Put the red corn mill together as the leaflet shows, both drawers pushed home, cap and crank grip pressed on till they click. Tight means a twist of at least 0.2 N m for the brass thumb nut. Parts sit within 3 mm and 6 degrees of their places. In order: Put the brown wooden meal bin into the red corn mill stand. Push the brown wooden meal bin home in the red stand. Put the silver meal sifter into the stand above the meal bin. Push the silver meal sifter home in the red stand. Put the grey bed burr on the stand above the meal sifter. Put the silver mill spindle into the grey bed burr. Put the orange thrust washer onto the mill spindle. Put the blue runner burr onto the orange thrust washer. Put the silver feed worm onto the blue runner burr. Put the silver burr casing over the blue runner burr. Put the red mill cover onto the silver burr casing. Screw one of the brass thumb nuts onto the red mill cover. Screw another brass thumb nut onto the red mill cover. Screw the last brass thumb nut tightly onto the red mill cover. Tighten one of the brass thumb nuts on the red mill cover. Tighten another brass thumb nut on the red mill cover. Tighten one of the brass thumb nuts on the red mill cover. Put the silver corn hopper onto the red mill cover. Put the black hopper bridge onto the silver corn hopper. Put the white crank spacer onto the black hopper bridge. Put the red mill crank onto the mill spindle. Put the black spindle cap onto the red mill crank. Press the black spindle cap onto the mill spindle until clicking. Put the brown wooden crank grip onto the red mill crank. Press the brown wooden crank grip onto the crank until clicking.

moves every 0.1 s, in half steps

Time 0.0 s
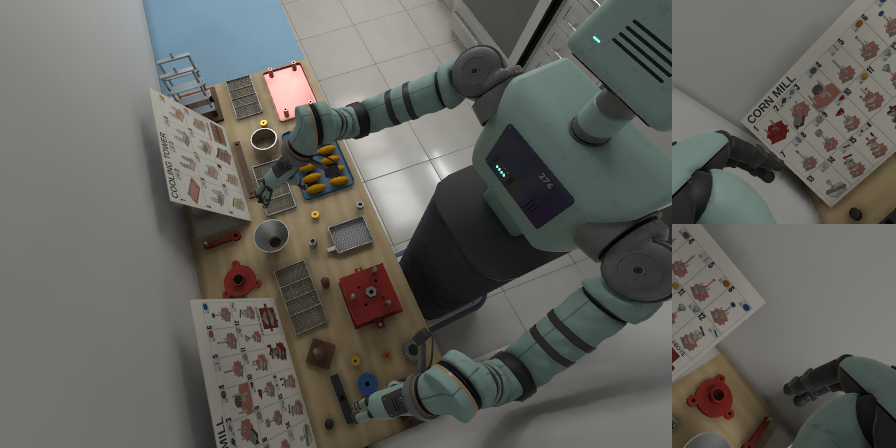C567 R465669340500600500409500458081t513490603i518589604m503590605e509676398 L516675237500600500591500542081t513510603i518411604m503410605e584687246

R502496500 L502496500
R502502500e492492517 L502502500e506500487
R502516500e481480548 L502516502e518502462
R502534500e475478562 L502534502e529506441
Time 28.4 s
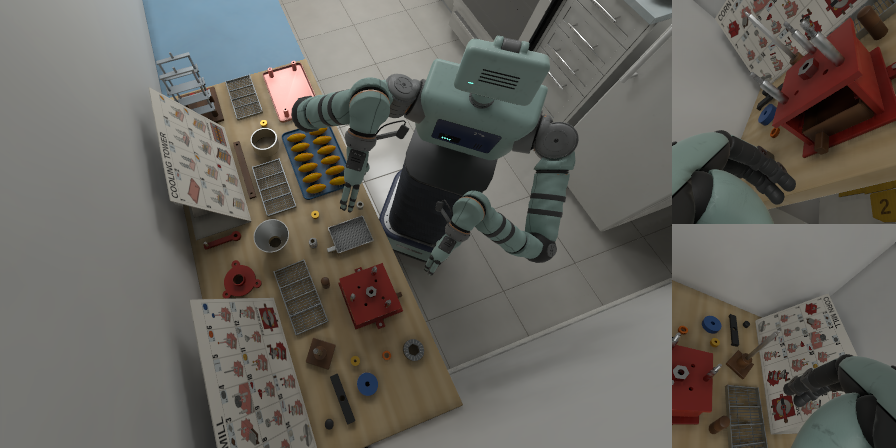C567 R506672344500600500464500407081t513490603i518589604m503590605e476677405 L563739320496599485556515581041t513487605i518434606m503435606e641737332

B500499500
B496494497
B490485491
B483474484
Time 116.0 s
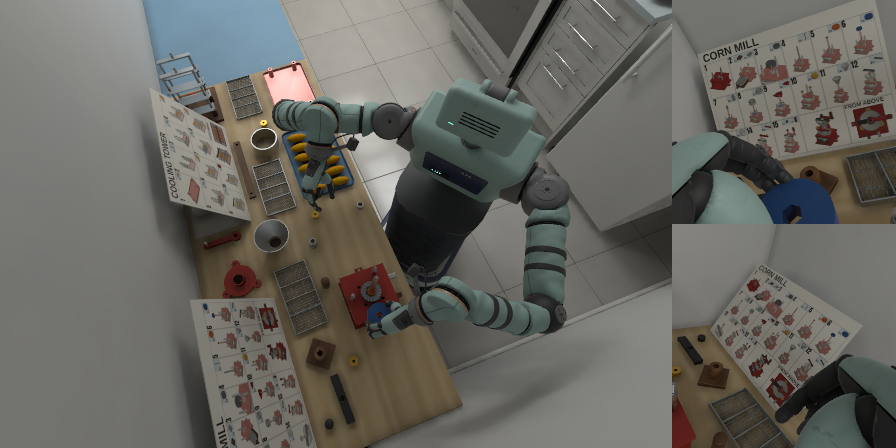C567 R487687344532589469433498426021t512516605i512563606m505536562e458698422 L520705280471591530571499570051t513492605i518430605m503428605e614702280

L496414538500512502500
L496430540500512500500
L496458540500508500500
L498482538500504500500
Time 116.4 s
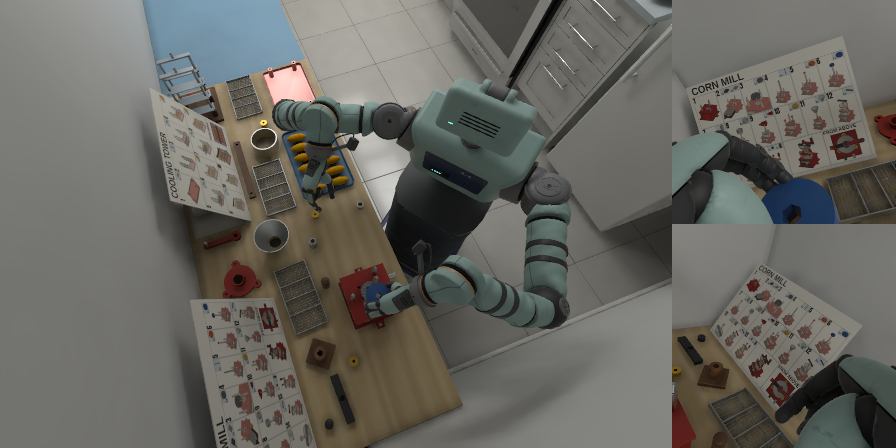C567 R487687344532589469433498426021t512516605i512563606m505536562e458698422 L518690288473591532576500564051t513492605i518430605m503428605e610692281

L502494522
L503496508500502502500
L504496500
hold
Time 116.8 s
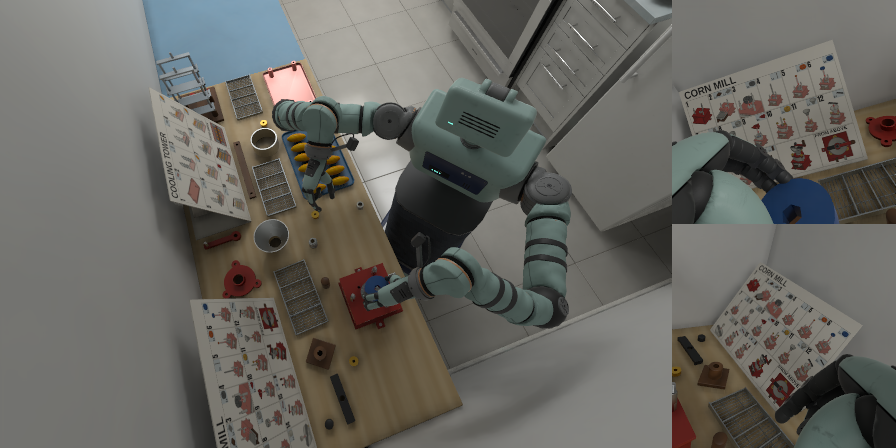C567 R487687344532589469433498426021t512516605i512563606m505536562e458698422 L518690291473591533577500563051t513492605i518430605m503428605e610692282

hold
hold
L502498518500500498500
L502500536498498498500e490502503
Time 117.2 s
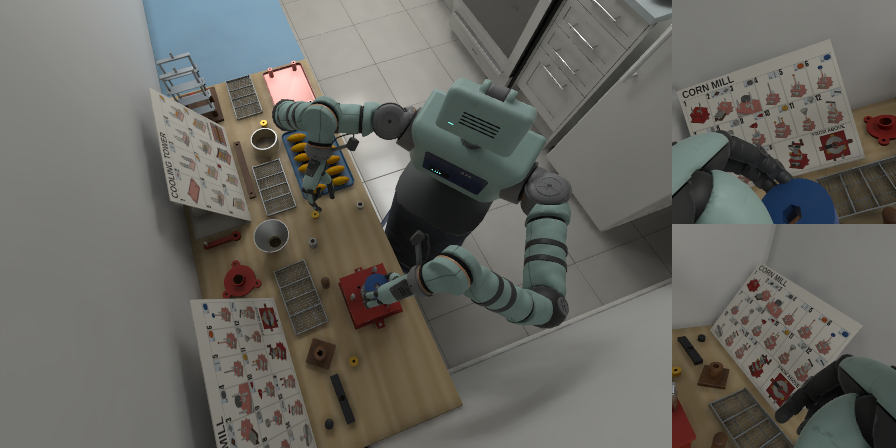C567 R487687344532589469433498426021t512516605i512563606m505536562e458698422 L518691293474591533577499564051t513492605i518430605m503428605e609691282

L504500539
L505502531498500498500
L504502519
L503504508
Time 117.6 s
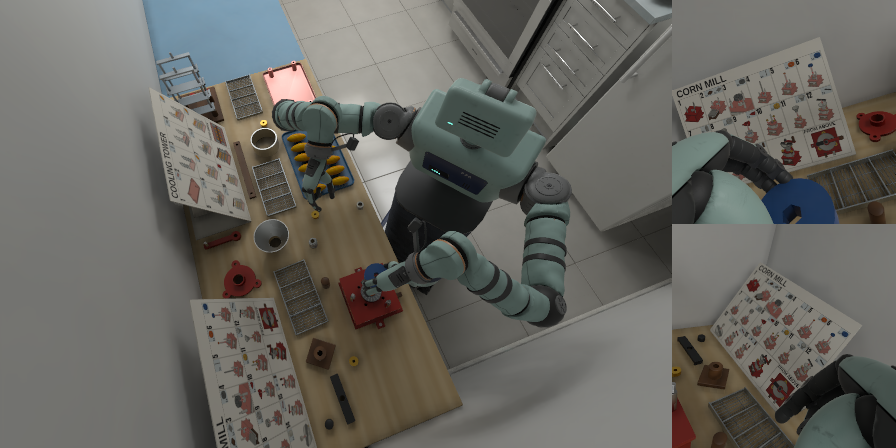C567 R487687344532589469433498426021t512516605i512563606m505536562e458698422 L518692299475592531577499564051t513492605i518430605m503428605e608691282

L504510502
L504516500
L504520500
L504520502
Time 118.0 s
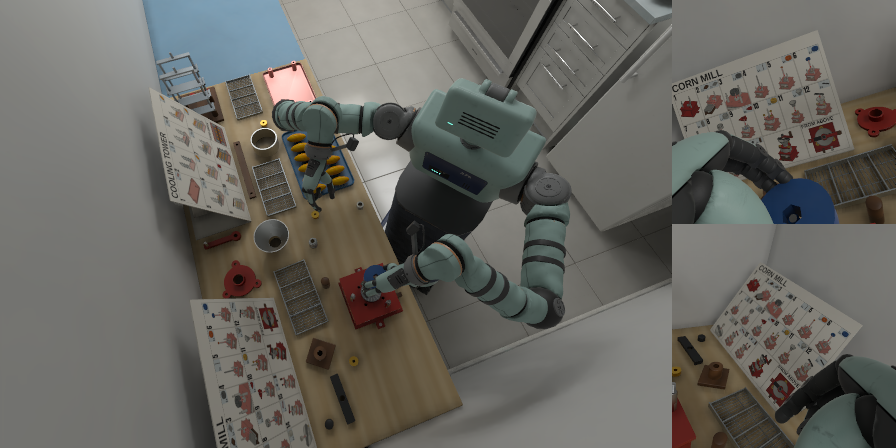C567 R487687344532589469433498426021t512516605i512563606m505536562e458698422 L518697299475592531577499564051t513492605i518430605m503428605e609694282

L504510502
hold
hold
L504516500
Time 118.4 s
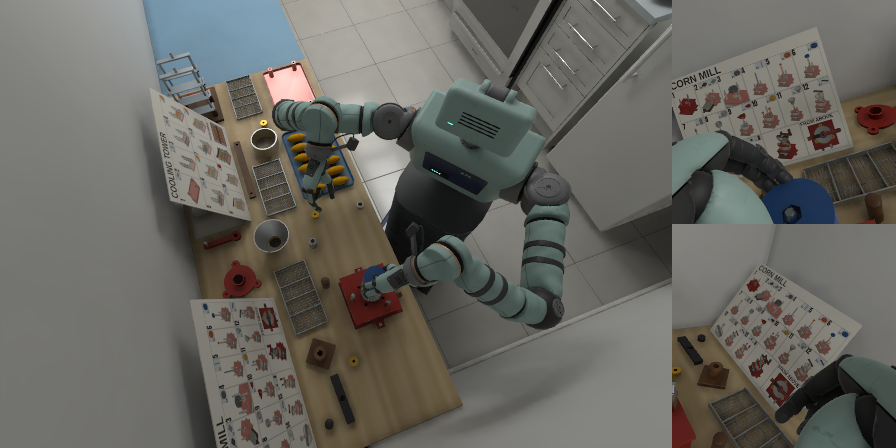C567 R487687344532589469433498426021t512516605i512563606m505536562e458698422 L518699299475592531577499564051t513492605i518430605m503428605e609695281

L504538500
L504558500
L504570500
L504578500e508566503
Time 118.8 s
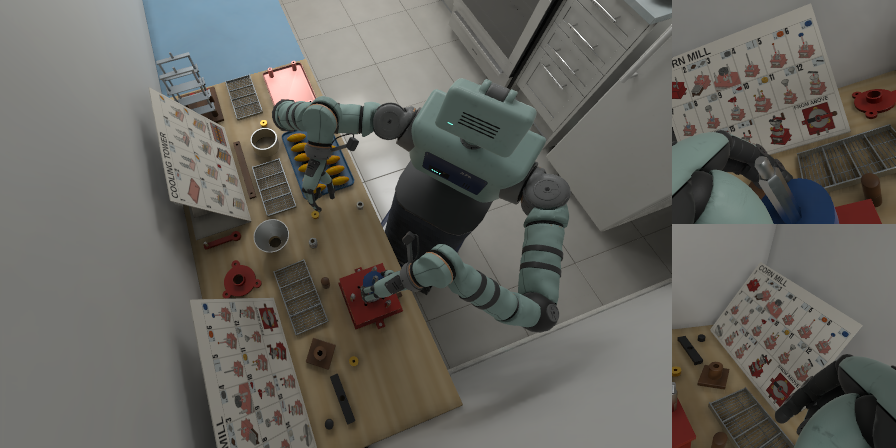C567 R487687344532589469433498426021t512516605i512563606m505536562e458698422 L518713299475592531577499564051t513492605i518430605m503428605e611704281

L504578502
L504574502
L504566502
L502550502
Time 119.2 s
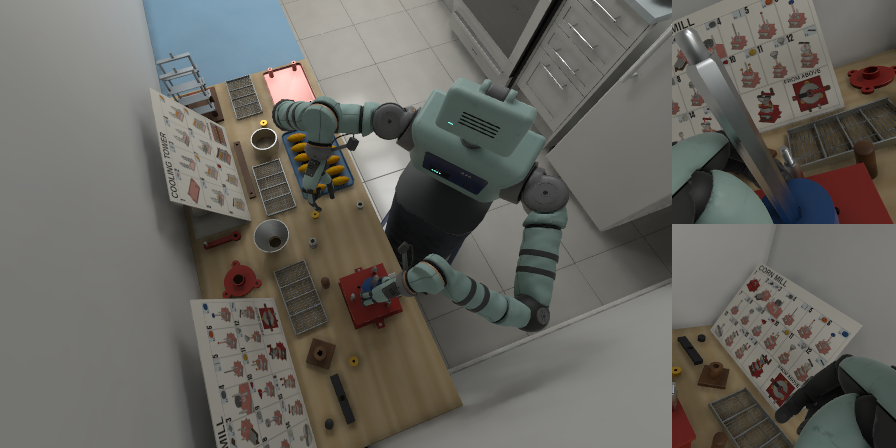C567 R487687344532589469433498426021t512516605i512563606m505536562e458698422 L518730299475592531577499564051t513492605i518430605m503428605e614717282

L502534500
L504516500
hold
hold
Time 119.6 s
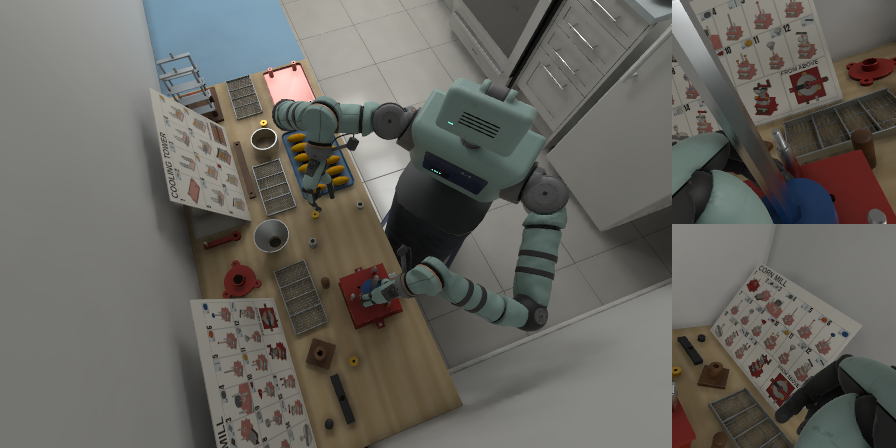C567 R487687344532589469433498426021t512516605i512563606m505536562e458698422 L518734299475592531577499564051t513492605i518429605m503428605e615721283

hold
Re501492508
Re505472529
Re509456545
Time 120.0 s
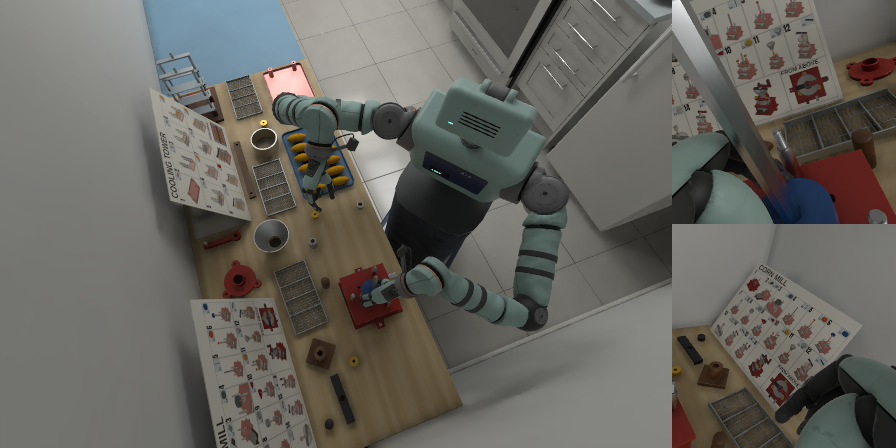C567 R487687344532590469433498426021t512516605i512563606m505536562e459695426 L518734299475592531577499564051t513492605i518429605m503428605e615720283

R504496502e517448548
Re517450544
Re513466530
hold
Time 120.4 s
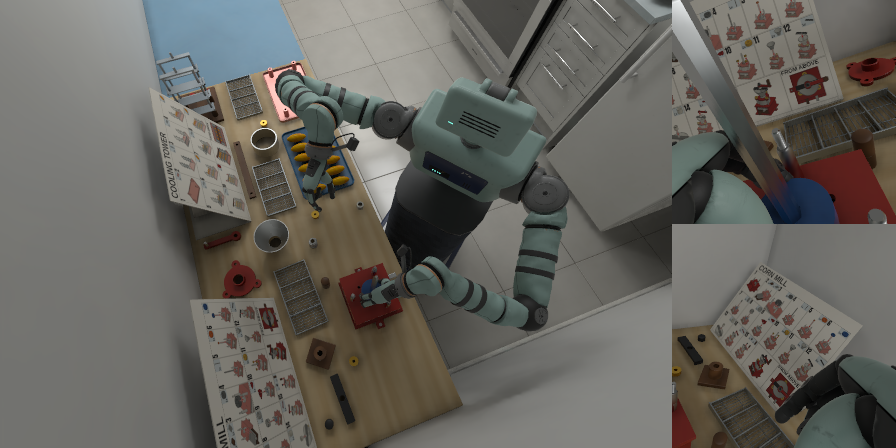C567 R487687344532590469433498426021t512516605i512563606m505536562e462684436 L518734299475592531577499564051t513492605i518429605m503428605e615720283

hold
hold
R496514502500494500500t500499500i500501499 Lt501481498i499512499m500507499
R490532501500486500500t500495500i500505499 Lt500493500i500505500m500503500
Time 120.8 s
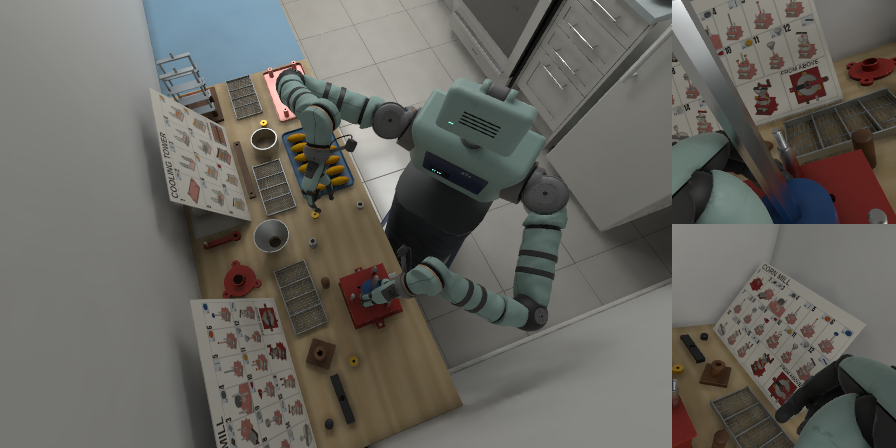C567 R486690344533589470436498423021t512516605i512563605m505536562e462684437 L518734299475592531577499564051t513492605i517429605m503428605e615720283

R484550502502480500500 L502498502t500501500i500499500m500499500
R477564504502476502500i500504500 L502494502t500501500i500499500m500499500
R473576503500472502500 L504478500t500501500i500498500m500498500
R472582503502470500500e491580505 L506460497t500502500i500498500m500498500
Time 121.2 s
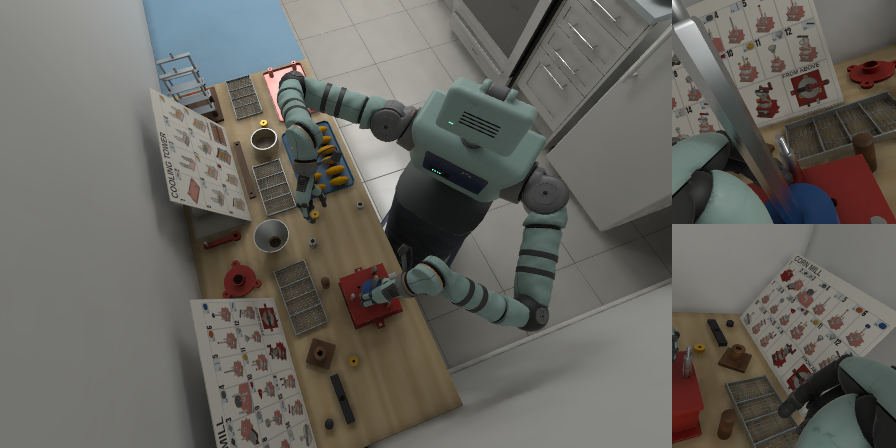C567 R481706344538590477452498412028t512511605i512568605m505536562e463692443 L518731299475592531577499564055t513494605i518427606m503426605e615719282

R472584503502468500500e491594491 L507454495t500506500i500495500m500495500
R472584503502468502500e496590485 L506458497t500505500i500496500m500496500
R472584501502470502500e500584484 L508470497t500503500m500498500
R474578501502470502500e504572482 L513476493498502502500
